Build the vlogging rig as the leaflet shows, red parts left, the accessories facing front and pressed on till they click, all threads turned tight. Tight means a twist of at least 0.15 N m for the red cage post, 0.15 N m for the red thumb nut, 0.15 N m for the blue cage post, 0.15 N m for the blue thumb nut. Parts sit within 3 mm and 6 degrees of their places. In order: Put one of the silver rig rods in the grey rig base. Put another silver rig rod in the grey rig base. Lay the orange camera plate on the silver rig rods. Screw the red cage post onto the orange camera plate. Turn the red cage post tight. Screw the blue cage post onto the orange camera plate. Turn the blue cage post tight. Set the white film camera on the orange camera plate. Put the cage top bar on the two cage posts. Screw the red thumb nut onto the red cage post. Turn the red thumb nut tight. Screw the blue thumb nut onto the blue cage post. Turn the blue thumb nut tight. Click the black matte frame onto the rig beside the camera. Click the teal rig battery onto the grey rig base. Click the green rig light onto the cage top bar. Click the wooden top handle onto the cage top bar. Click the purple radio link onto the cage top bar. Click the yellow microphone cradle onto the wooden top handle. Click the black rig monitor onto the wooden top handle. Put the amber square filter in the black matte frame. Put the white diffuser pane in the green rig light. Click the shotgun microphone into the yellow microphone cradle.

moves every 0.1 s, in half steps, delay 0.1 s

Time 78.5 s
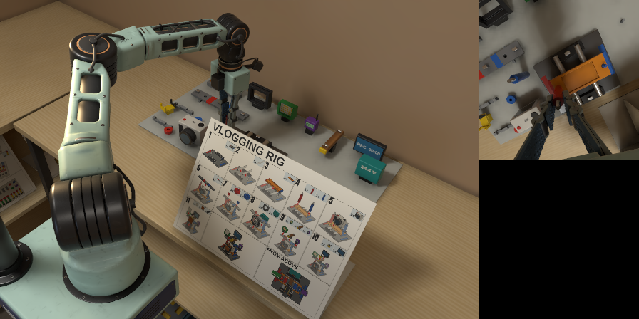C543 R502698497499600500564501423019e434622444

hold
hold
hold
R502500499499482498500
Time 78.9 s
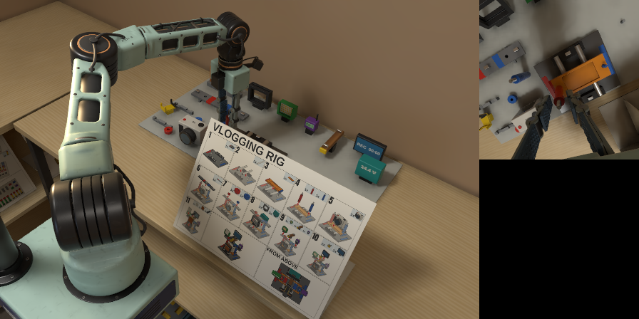C543 R502698497499600500564501423034e434621444

R503498501501456497500
R503494501501430497500e500494500
R503488501499410498500
R503472501499400498500e503480498
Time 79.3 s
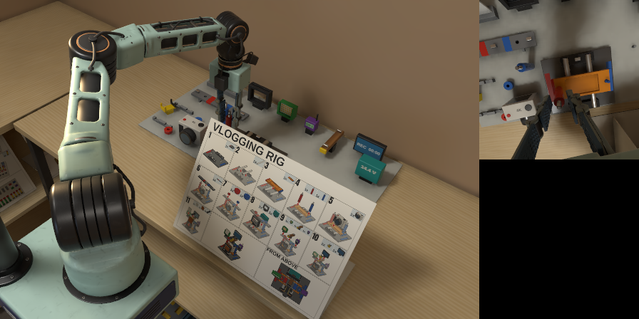C543 R503697497500600500589500454034e434620443

R503454501500398500500e504470495
R500446500498400501500e509464495
R500446500497400499500e508462493
R507448500499400498500e509462492
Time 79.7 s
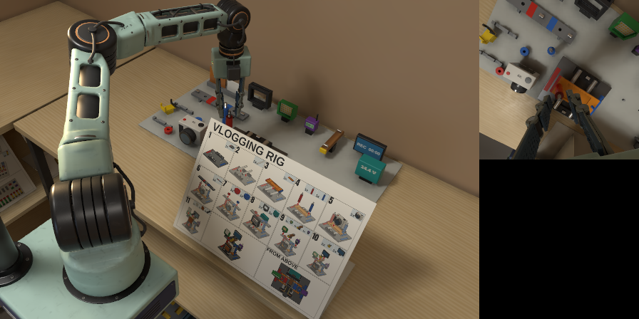C543 R503687497500600500596500529034e435614442

R515456498500404500500e518468494
R535470493498404501500e533474497
R560486488497408499500e550486503
R579494484498404501500e564490502
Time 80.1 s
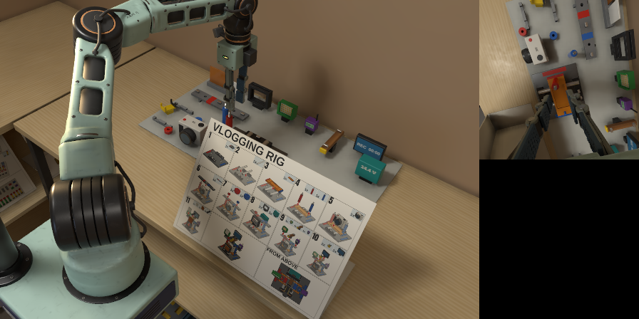C543 R508679496500600500552500585034e439607441

R587498482498402501500e574490501
R589500483500400500500e578492499
R589500483500400500500e579498496
R591498482500400500500e581500492
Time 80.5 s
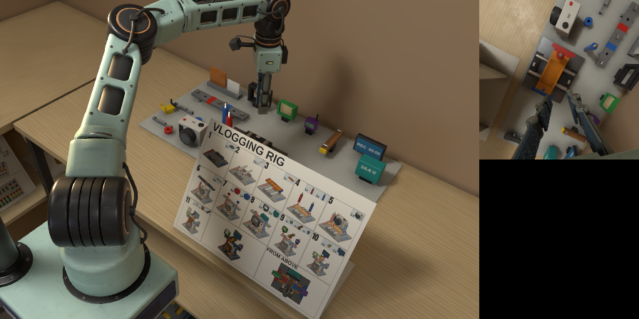C543 R528678493500600500480500598034e455605442

R588500484499402498500e579502489
R575516486501416497500e567510491
R554540489502438499500e546522496
R529554495500464500500
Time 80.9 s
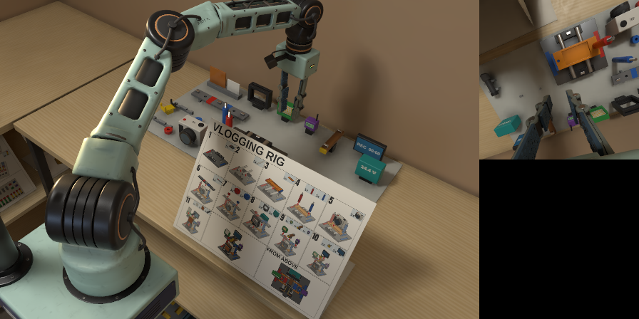C543 R545681489500600500424500565034e472606439

R511554498
R500536500
R497516499502500499500
R498502501
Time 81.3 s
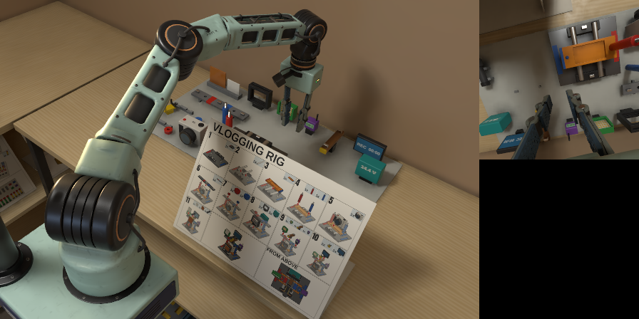C543 R548690489500600500417500556034e476611440

hold
hold
Re505490497
Re513474490
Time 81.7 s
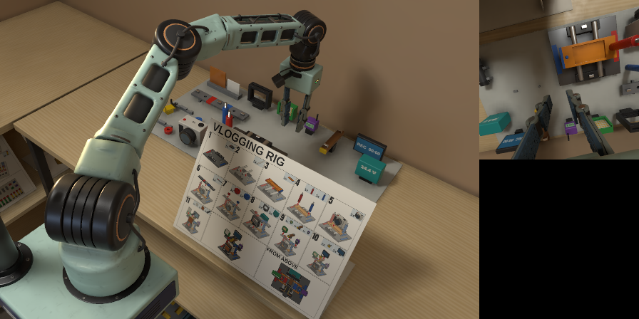C543 R547690489500600500417500556034e475611440

Re517466485
R500500500e519464482
Re524466481
Re524470481
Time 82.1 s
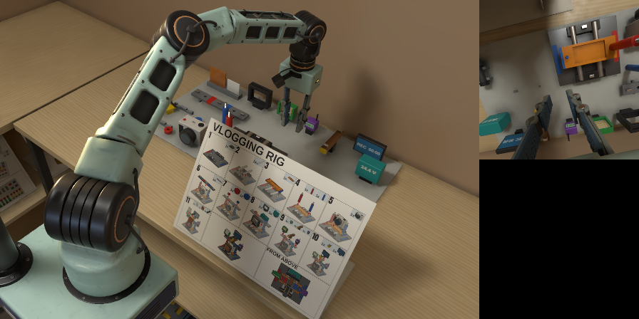C543 R547690489500600500417500556034e478605437

R500500500e526472480
Re527474479
Re527478479
Re527480479
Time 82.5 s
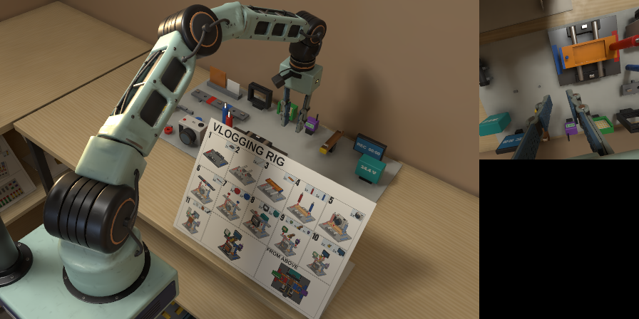C543 R548690489500600500417500556034e484598432

Re527482479
hold
hold
hold
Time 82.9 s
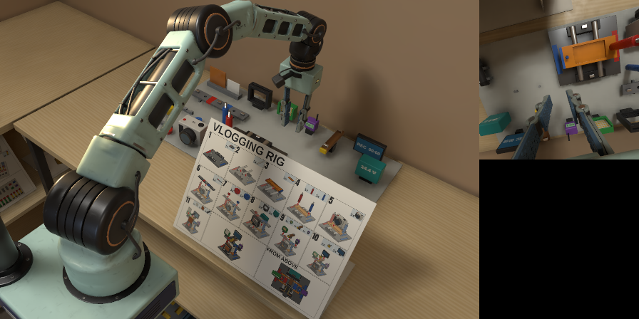C543 R548690489500600500417500556034e489595429

hold
hold
B500501500
B500505500
R498500501 B500510500
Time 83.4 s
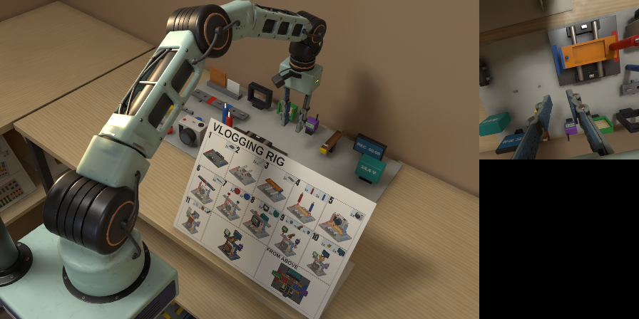C543 R547690489500600500417500556034e488595429

B500515500
R498500501 B499519500
B499523500
B500527500
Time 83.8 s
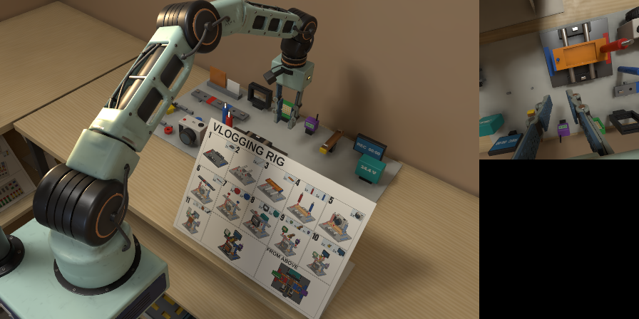C543 R542690493500600501417500556034e484595432

B500530500
B500533500
B500535500
B500537500
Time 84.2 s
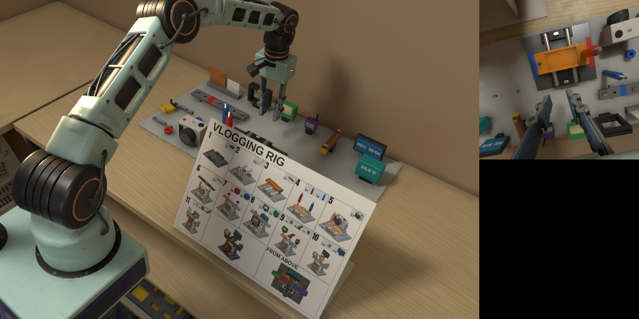C543 R531690502500600501417500556034e473595440

B500537500
B500536500
B500535500
B500534500
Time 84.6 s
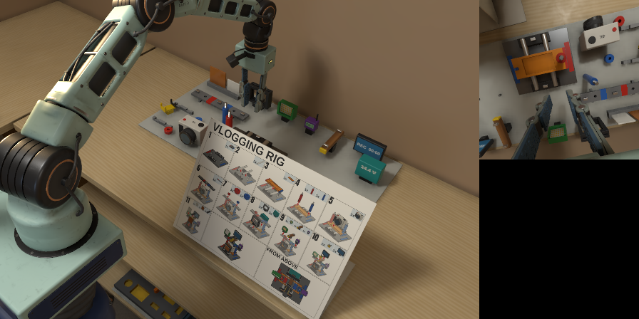C543 R518690512500600500417500556034e460595450

B500532500
B500530500
B500526500
B500522500
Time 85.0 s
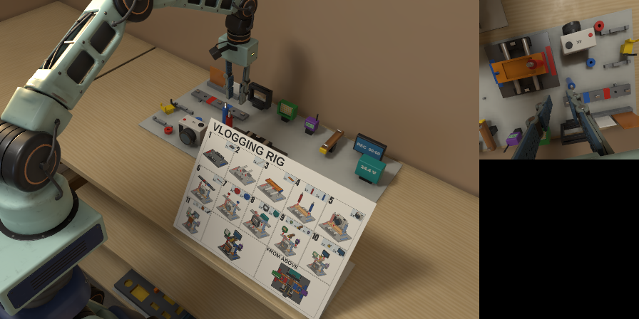C543 R507690520500600500417500556034e449595459

B500517500
B500513500
B499509500
hold
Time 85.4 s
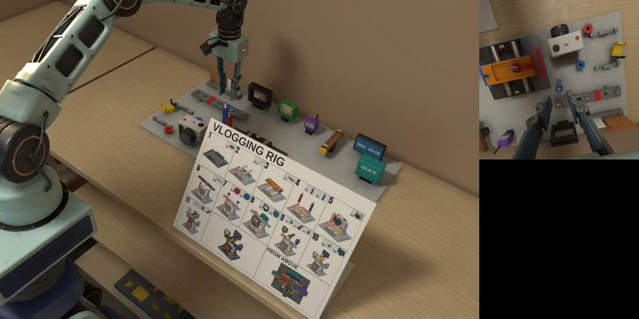C543 R502690524501600500417500556034e443595464

hold
hold
hold
hold
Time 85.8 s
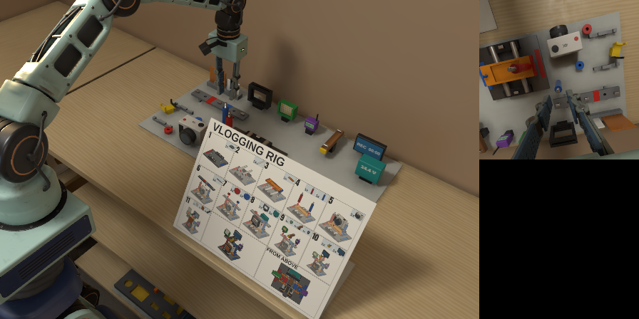C543 R501690524500600500417500556034e442595464

hold
hold
R500522496500504500500
R499546494498510501500
R500566496
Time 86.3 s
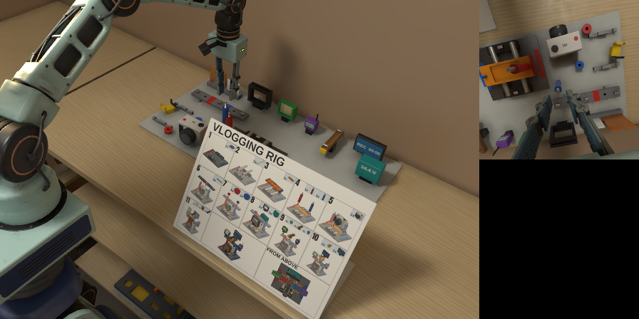C543 R501692524500600501418500557034e442595464

R502572499
R499564498
R500544500
R500522500
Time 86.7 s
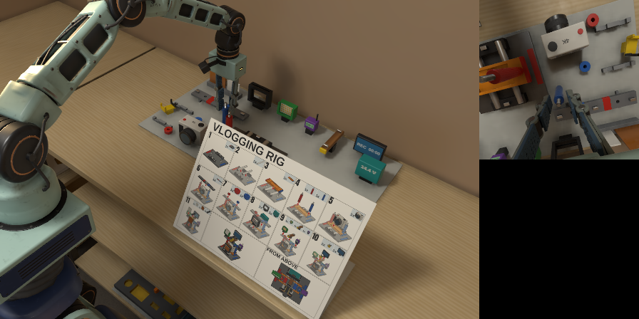C543 R501706524500600499420500560034e444602467

R500508500502500499466
hold
hold
hold
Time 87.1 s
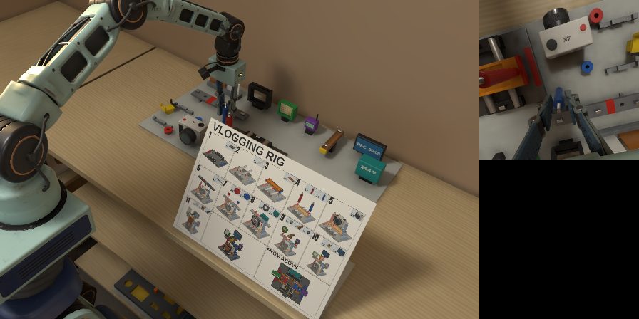C543 R501709524500600500420500560022e444603467

hold
hold
R500496500
R500474500
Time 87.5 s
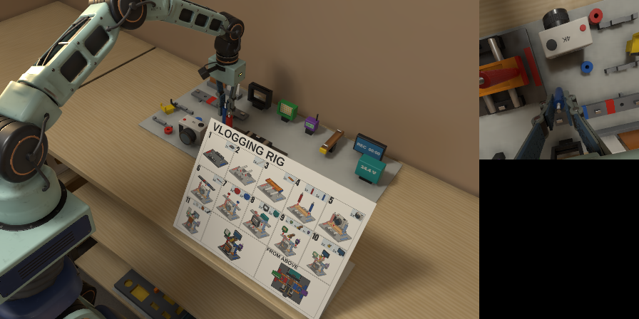C543 R501709524500600500420500560019e444603467

R500446500
R502424496498494501500
R506416490498486501500
R513416479500470500500
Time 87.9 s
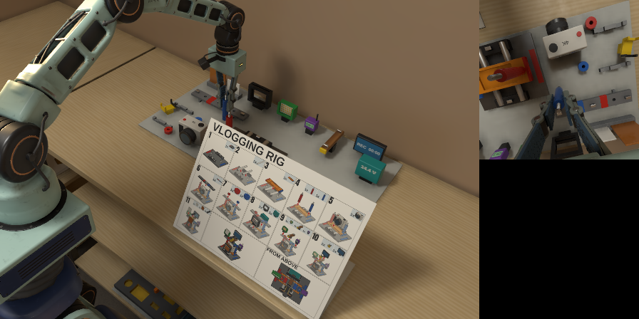C543 R501699523500600500419500558018e443598465

R519422468500452500500
R526440457498432501500e511460468
R532464447498418501500e518466467
R536486442498412501500
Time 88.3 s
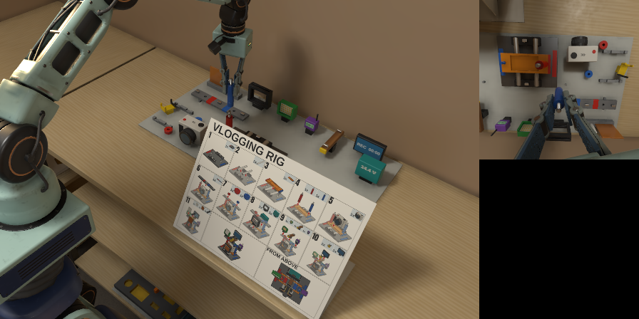C543 R505682517500600500404500527019e444587459

R538498438498408501500
R536506439498408501500
R537506441500410500500
R536504442500410500500
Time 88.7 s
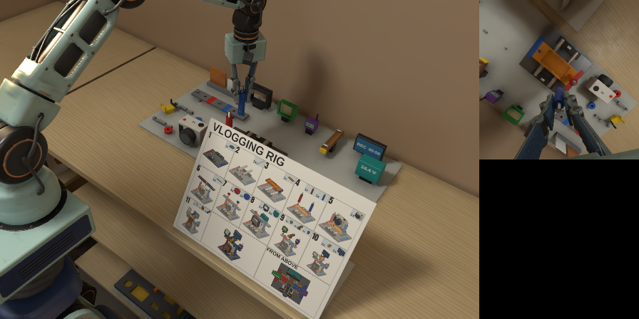C543 R513681504500600500408499460018e451582450

R534504443500412500500
R528504453500428500500
R523504461500440500500
R521504465499446498500
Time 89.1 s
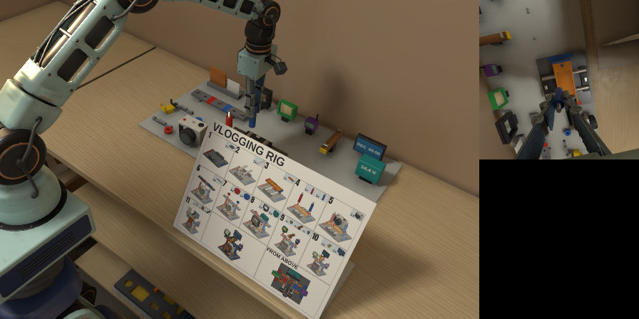C543 R521682492500600500449500414018e457579441

R522504466500450500500e512498481
R520504467500450500500
R520508467500450500500
R518514471500456500500
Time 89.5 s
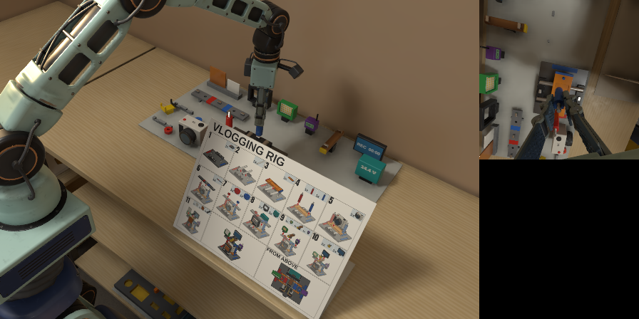C543 R525683485500600500487500401019e461578436

R515518478500466500500
R507514489500480500500
hold
hold
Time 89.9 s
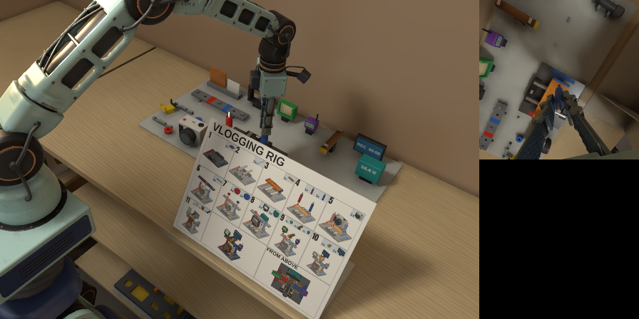C543 R528687480500600500513500401018e464579433

hold
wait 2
R502498499
hold
hold
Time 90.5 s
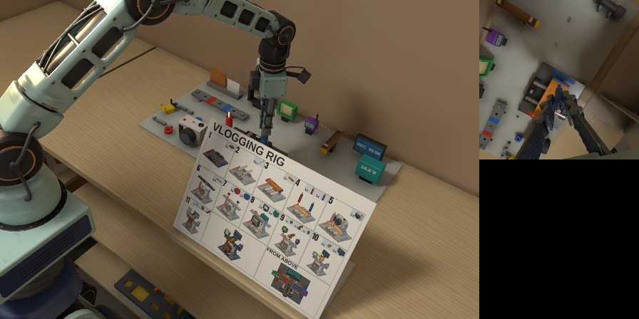C543 R528686480500600500513500401018e464579433

hold
R502518499
R502536499501500502500
R502538499
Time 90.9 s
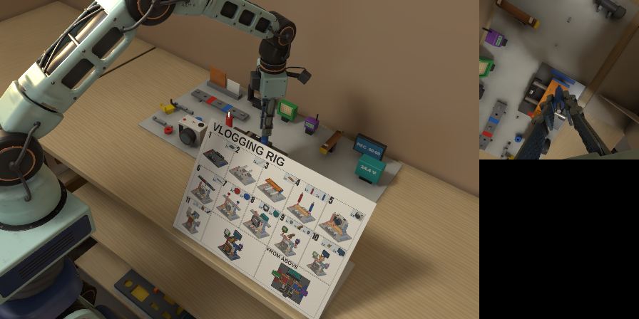C543 R529688479500600500513500401019e465580433

R500526500
R498516501
R500514500
R500514500
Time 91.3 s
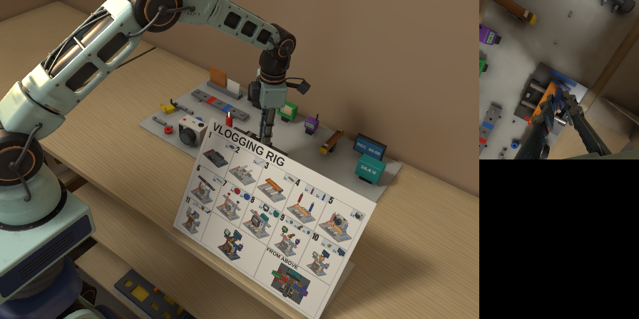C543 R529694479499600501513501401018e467583434

R500516500
R500510500
hold
hold
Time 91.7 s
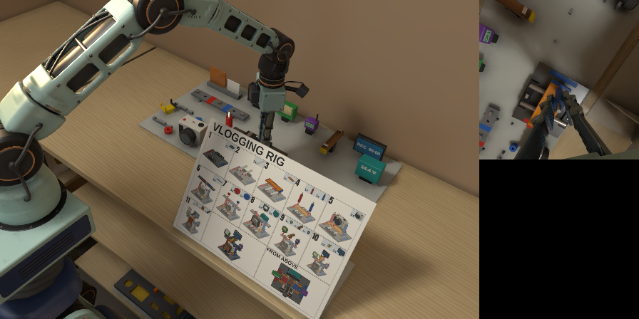C543 R528697480499600501513501401019e467584434

R503502501500548500500
R501502502500598500500
R501502502500616500500
R503502501500618500500e477502532
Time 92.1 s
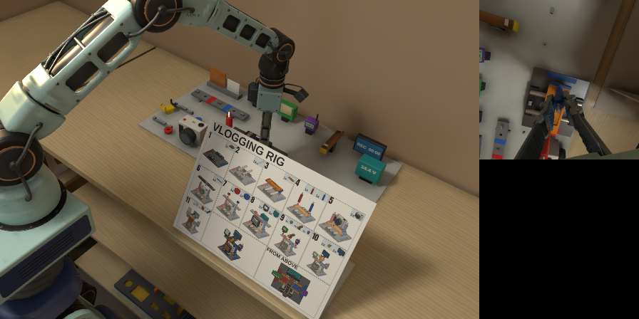C543 R528697480499600501478501402018e466584436

R503502501500616500500
R503502501499616498500
R503502501499616498500
R502502499499618498500
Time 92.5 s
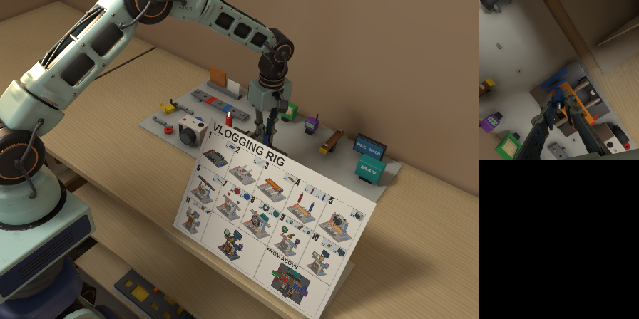C543 R528697480500600502411500455018e461585442

R502502499500616500500
R502502499500614500500e479514531
R502502499499616498500
R502500499500618500500
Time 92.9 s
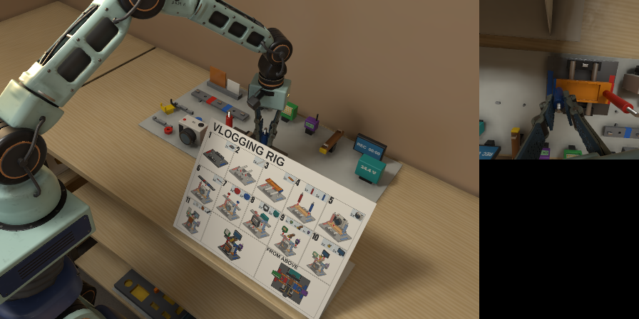C543 R529697480500600501408500540018e457586448

R502500499500618500500
R500500500500618500500
R500500500500616500500
R500500500500614500500e482524529
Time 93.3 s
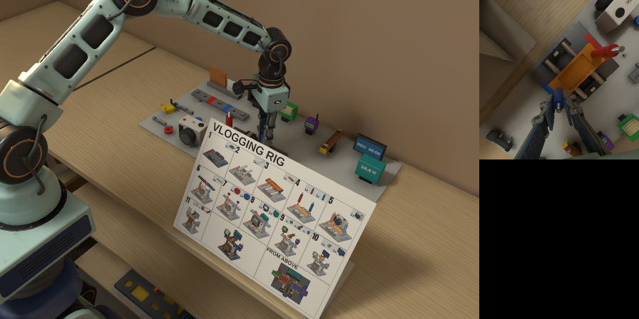C543 R529697480501600500474500597018e453590454

R500500500500618500500
R500500500500616500500
R500500500500616500500
R500500500500616500500
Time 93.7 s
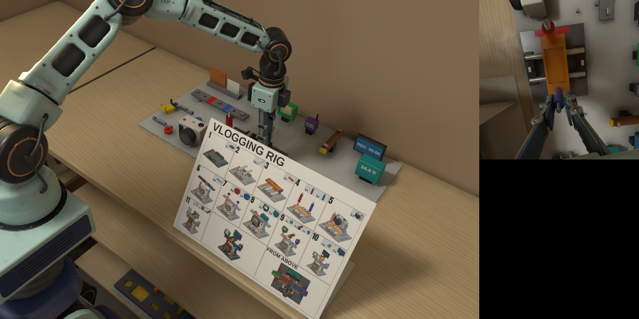C543 R529697480500600500558500582019e450594459

R500500500499616498500e487524521
R500500500499616498500
R501500502500616500500
R501500502500608500500
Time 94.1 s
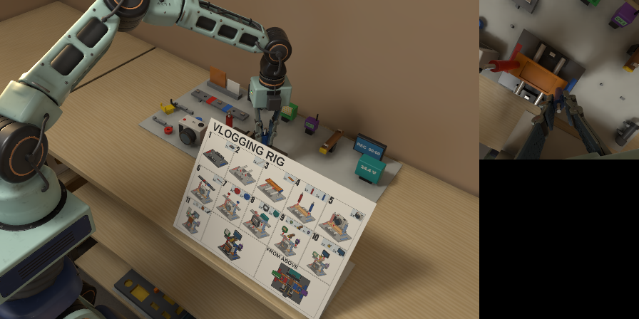C543 R528697480499600499600501508019e448599463

R501500502499568498500
hold
hold
hold
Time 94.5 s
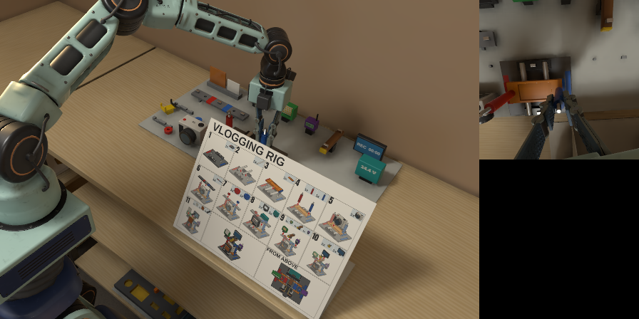C543 R528697480498600499590501457019e447601464

R501500502500500500515
hold
hold
hold
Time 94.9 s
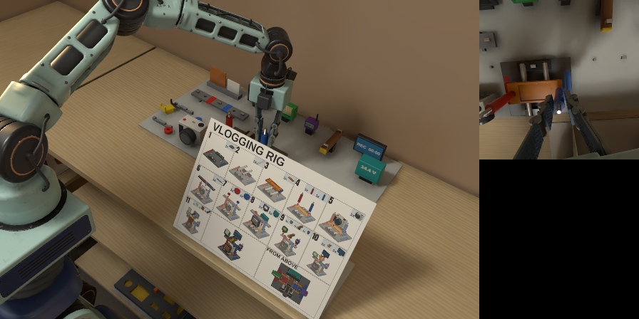C543 R528697480498600500590501456030e448601464

R499500498500472500500e496498500
R501498497500424500500
R502498499500394500500
R502500499500386500500e506480487
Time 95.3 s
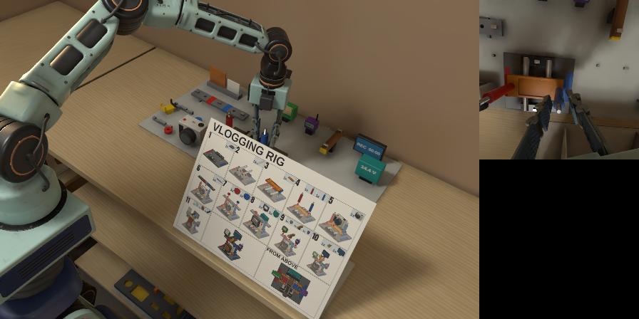C543 R528697480499600499598501482034e448600464

R500500500500382500500
R500500500500384500500
R501500502500384500500
R501500502500384500500e511482482
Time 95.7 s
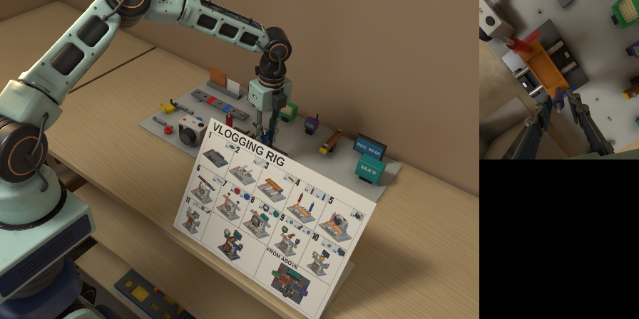C543 R529697480500600499577501564034e450596460

R500500500500384500500
R499500498498382501500
R500500500500382500500
R500500500500384500500e515484478
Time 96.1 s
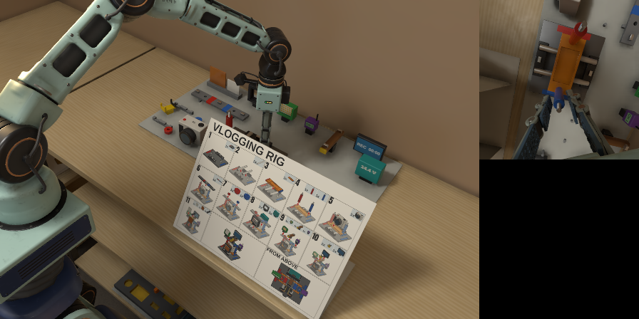C543 R529697480501600500500500600034e452591456

R500500500498384501500
R498500501498382501500
R501498502500386500500
R500500500500386500500
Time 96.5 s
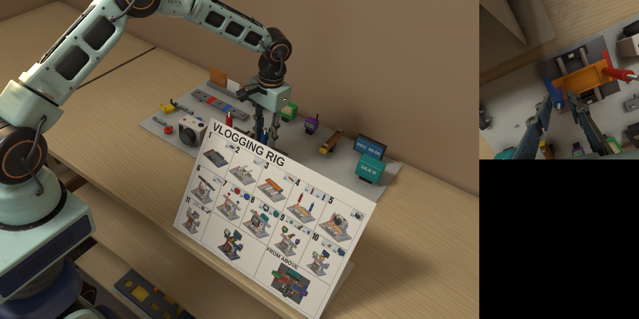C543 R529697480501600500422501563034e456588450

R498500501498386501500e515490478
R498500501498382501500
R500500500500384500500
R501500497500384500500
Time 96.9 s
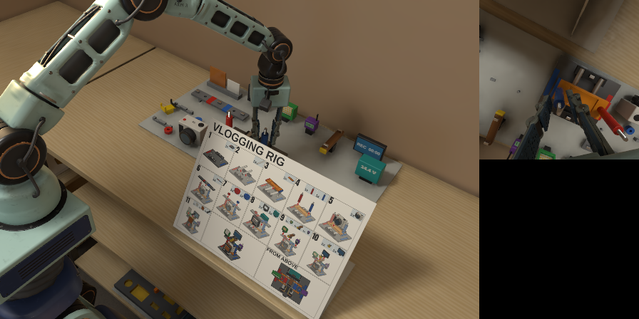C543 R529697480500600500402500481034e460585445

R499500498500386500500e515494478
R498500501500386500500
R500500500500386500500
R502500499500386500500
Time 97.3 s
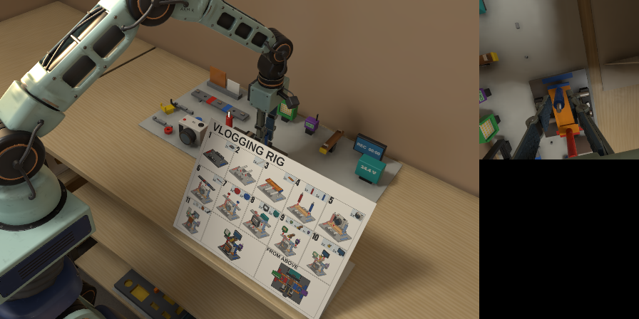C543 R528697480500600501452501412034e463584439

R500500500500410500500
R498500501500456500500
hold
hold
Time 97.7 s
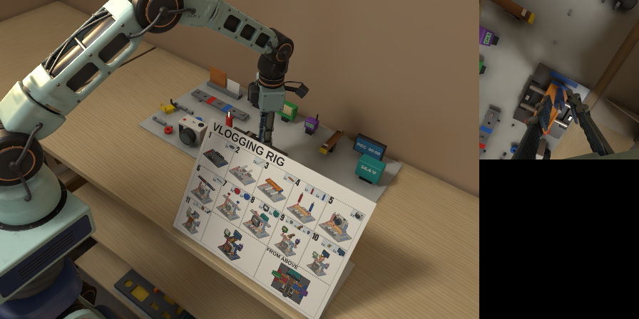C543 R529697480500600501513501401034e467584434

hold
R500500500500502500466
hold
hold
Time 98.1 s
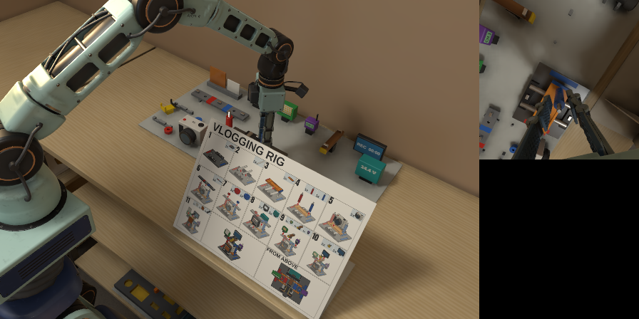C543 R529697480500600501513501401031e467583434

hold
hold
hold
R500500500500514500500
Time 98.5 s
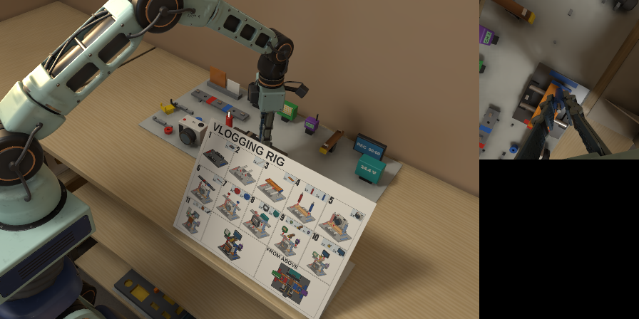C543 R529697480500600501512501401018e467584434

R500500500500536500500
R501500502500554500500
R501500502500558500500
R501500502500572500500e484502523
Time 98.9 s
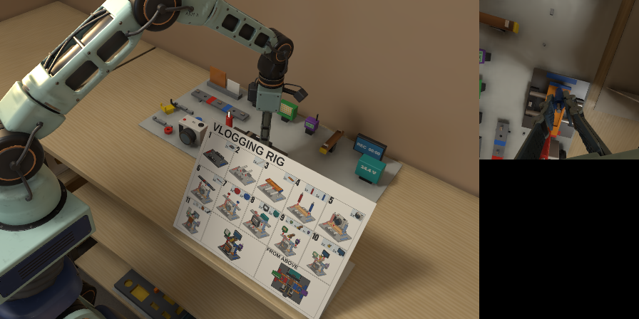C543 R529697480500600500483500401018e466584436

R501500502500596500500
R501500502499610498500
R500500500499614498500
R502500499500616500500
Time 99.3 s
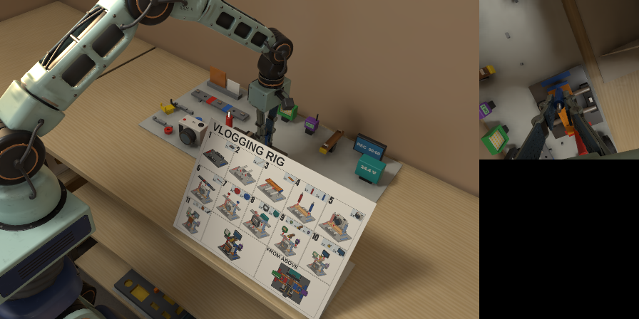C543 R529697480500600500422500438018e462584441

R502500499500618500500
R500500500499618498500e478512534
R501500502499616498500
R500500500500616500500
